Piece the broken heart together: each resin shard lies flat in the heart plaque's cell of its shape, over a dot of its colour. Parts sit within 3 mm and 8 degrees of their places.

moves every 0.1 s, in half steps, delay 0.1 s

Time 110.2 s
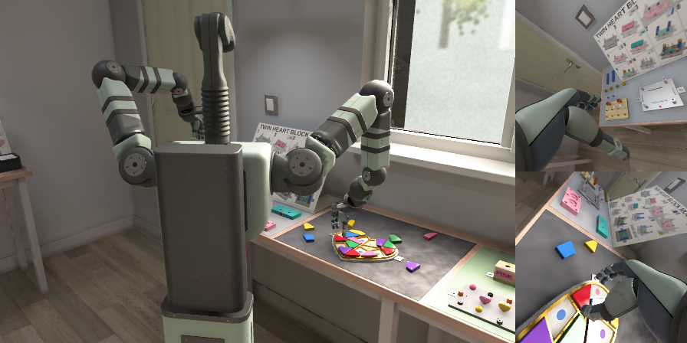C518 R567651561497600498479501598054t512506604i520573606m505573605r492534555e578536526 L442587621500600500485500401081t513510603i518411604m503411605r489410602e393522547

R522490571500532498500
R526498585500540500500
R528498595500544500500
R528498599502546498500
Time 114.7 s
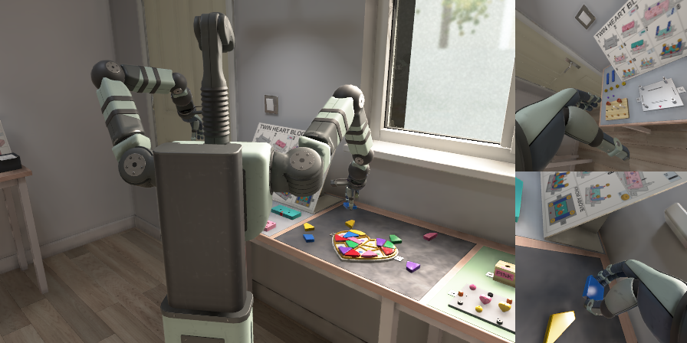C518 R584649602501600505506495600030t512518604i520560605m505561605r492535549e567542544 L442587621500600500485500401081t513510603i518411604m503411605r489410602e393522546

R495500410504418501500
R493500410505418503500
R495502410505418503500t501507499r500501499
R495502410503418504500
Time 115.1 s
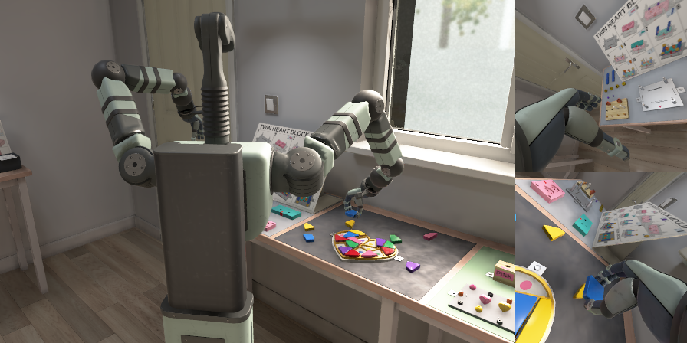C518 R583649581494600508444490582030t512518604i520560605m505561605r492535549e580547535 L442587621500600500485500401081t513510603i518411604m503411605r489410602e393522547

R495502408503418504500
R495500410503418504500
R495500410501420504500e511526502
R496500412499420504500e505516503
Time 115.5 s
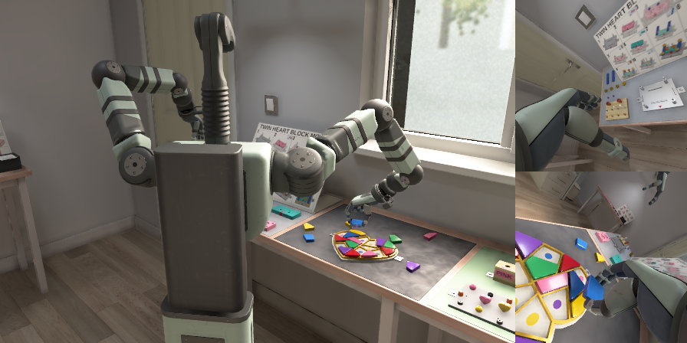C518 R582649562487599505408486536030t513517605i520560606m505561605r492536548e583553534 L442588621500600500485500401081t513510603i518411604m503411605r489410602e393522547

R494502414499422504500e496510511
R494510424499428504500e484510525
R493518434498438502500e478518538
R494520452498456502500e476520538
